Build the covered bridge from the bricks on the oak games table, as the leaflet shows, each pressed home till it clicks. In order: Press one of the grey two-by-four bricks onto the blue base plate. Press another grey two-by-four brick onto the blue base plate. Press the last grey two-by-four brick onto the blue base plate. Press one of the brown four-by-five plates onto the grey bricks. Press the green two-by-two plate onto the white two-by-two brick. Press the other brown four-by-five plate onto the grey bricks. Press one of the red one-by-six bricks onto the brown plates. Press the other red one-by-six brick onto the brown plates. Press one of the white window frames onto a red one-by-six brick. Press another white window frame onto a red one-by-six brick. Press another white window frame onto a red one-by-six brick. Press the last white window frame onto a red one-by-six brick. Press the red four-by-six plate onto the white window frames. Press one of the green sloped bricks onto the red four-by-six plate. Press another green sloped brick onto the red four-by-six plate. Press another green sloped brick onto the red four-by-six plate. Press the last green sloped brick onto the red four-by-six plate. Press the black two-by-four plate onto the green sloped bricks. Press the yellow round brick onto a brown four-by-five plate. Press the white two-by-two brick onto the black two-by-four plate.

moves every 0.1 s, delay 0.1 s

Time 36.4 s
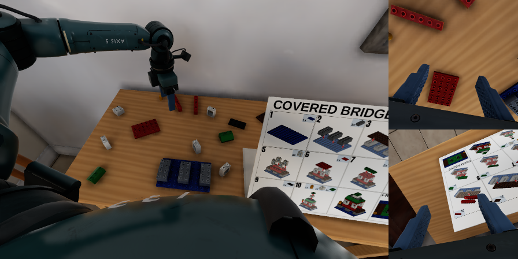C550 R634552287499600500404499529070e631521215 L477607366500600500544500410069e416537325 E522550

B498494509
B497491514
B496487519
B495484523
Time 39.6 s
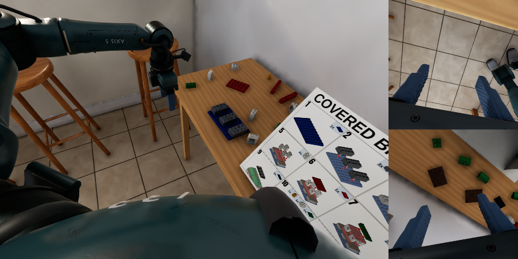C550 R634552287499600500404499529070e630521215 L477607366500600500544500410069e416537327 E522550

B495484523
B497488518
B497491513
B498494509
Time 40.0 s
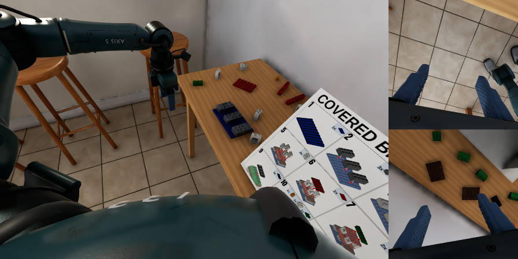C550 R634553287499600500404499529070e630521215 L477607366500600500544500410069e416537326 E522550

hold
hold
hold
hold
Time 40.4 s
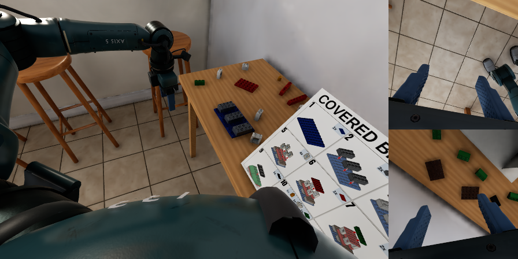C550 R634552287499600500404499529070e631521215 L477607366500600500544500410069e416537325 E522550

hold
R505520497
R510541494500501500500
R516558491
R517564491500501500500
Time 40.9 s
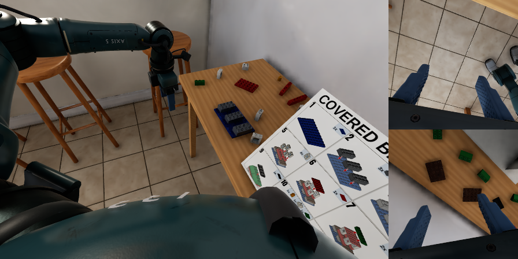C550 R636561286500600500404499529070e632525213 L477607366500600500544500410069e416537325 E522550

R517567491500501500500
R517568491
R518568490501501500500e500513491
R518568490501502500500
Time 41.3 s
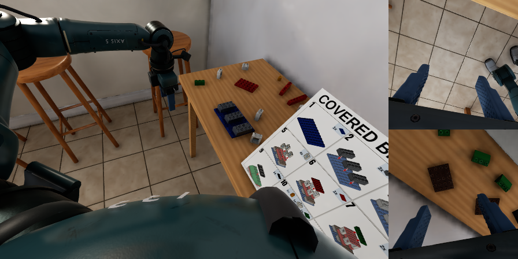C550 R643588282499600500405499530070e633534207 L477607366500600500544500410069e416537325 E522550

R516566491
R514562493500501500500
R509547496
R504530498
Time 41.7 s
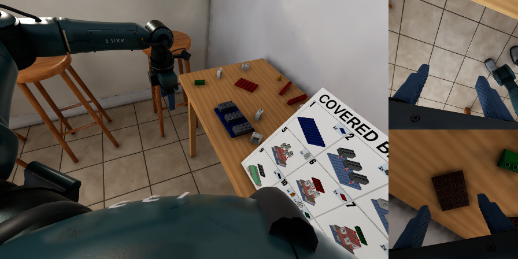C550 R650616278499600500405499532070e633538208 L477606366500600500544500410069e415537325 E522550

R501514500
hold
hold
hold
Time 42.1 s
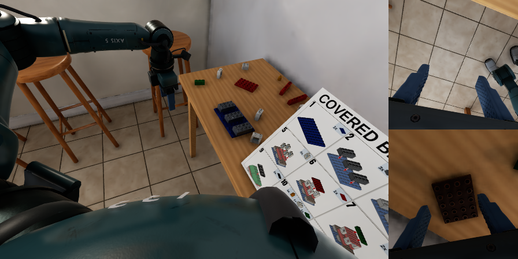C550 R651624277499600500405499532070e633540210 L477606366500600500544500410069e415537325 E522550

hold
R498508501499500500500
R497515502498499499500
R498517501
R500512501500500500460
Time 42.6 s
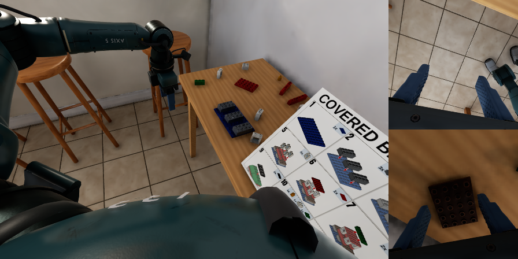C550 R650628278500600499405500531070e633540212 L477606366500600500544500410069e415537325 E522550

R500506500500500500460
R500502500500500500460
hold
R500500500
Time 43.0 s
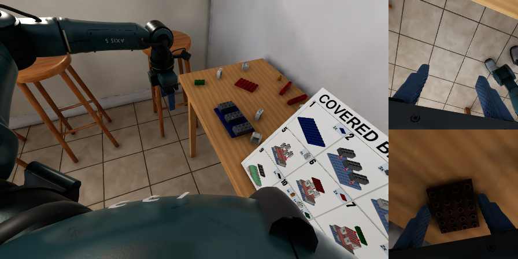C550 R650630278500600498405500531067e634541213 L477606366500600500544500410069e416537325 E522550

R500500500500500500460
R500500500500500500490
R500500500500500500490
R500497500500500500490
R499484500
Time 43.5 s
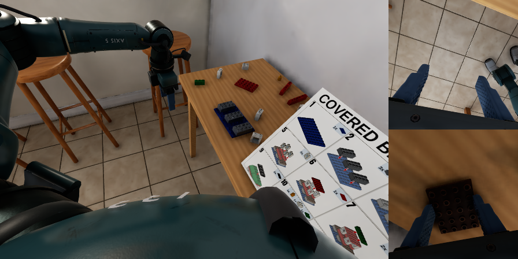C550 R650630278500600499405500531056e634541213 L477606366500600500544500410069e416537325 E522550

R497468501
R488453502e498486485
R478444504500499500500
R466448513500497500500
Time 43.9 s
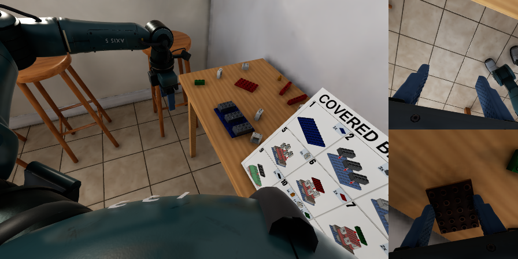C550 R648619278500600499405500531056e633538209 L477606366500600500544500410069e415537325 E522550

R458457524499494500500
R455465536499489500500
R456471544500484501500
R459477548500482501500
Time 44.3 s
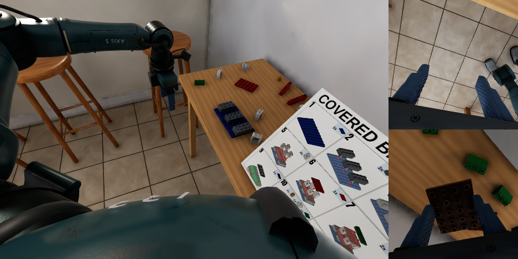C550 R632600288501600499403501523056e633533214 L477607366500600500544500410069e416537325 E522550

R462481551500482501500e489482556
R465485556500487500500e484485558
R467489560501493500500e479490560
R471495561
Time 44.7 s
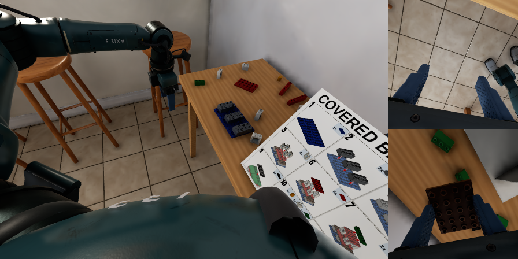C550 R616591309500600499400500499056e629527237 L477607366500600500544500410069e416537325 E522550

R473498563
R469503560500499500500
R463506556501498500500
R454510546501494500500
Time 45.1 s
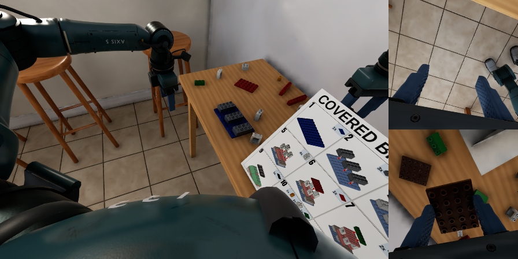C550 R603590335500600498400500496056e615527262 L477607366500600500544500410069e416537325 E522550

R447514536501489500500
R441518528501486500500
R440519522501486500500
R438521519501486500500
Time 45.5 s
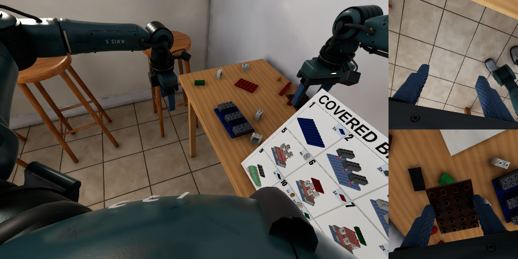C550 R582596351500600499402500482056e598532278 L477607366500600500544500410069e416537325 E522550

R438524515501487500500
R442530508500491500500
R447536500500495500500
R460538495
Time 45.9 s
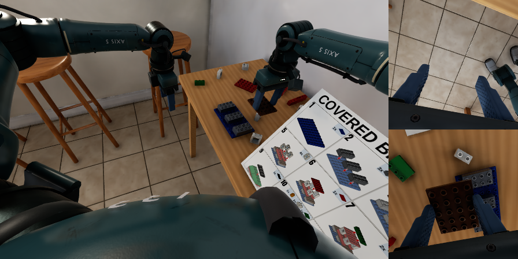C550 R556606357500600499406500465056e580539287 L477607366500600500544500410069e416537325 E522550

R475535494
R488525496
R496515498
R501505500
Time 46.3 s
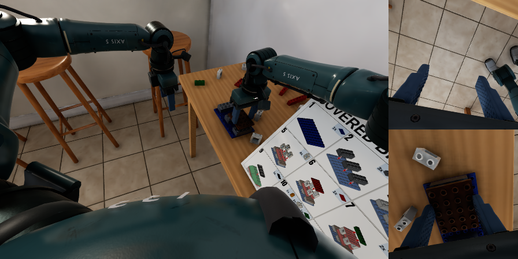C550 R543620355500600499407500464056e574546289 L477607366500600500544500410069e416537325 E522550

R501502500
hold
hold
hold
R501501502
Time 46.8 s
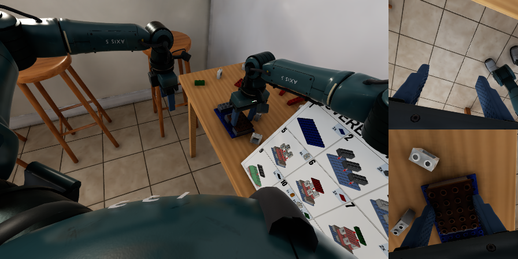C550 R544622355500600499407500464056e573547289 L477607366500600500544500410069e416537325 E522550

R501502504501500500500
R501503503
R500503501
R500504500
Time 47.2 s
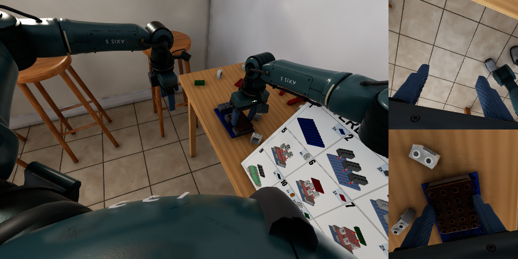C550 R544622356500600500407500464056e573548289 L477607366500600500544500410069e416537325 E522550

R500507500
R500515500
R500521500
R500523500
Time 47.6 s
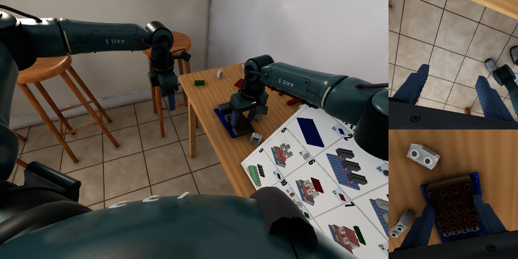C550 R544624357500600501407500464057e572549290 L477607366500600500544500410069e416538326 E522550

R500519499
R500509499
R500501499
R500500499
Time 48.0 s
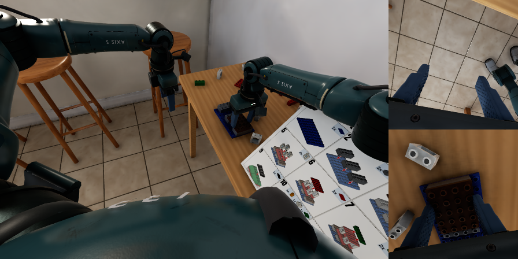C550 R544625356500600501407501464056e571550289 L477607366500600500544500410069e416537326 E522550

R500499499
hold
hold
R500500500500500500510
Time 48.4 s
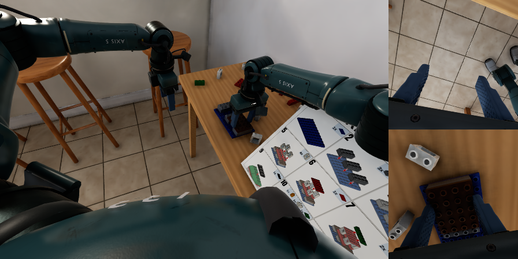C550 R544625356500600500407500464056e572549289 L477607366500600500544500410069e416537325 E522550

R500500500500500500507
hold
hold
R500498500
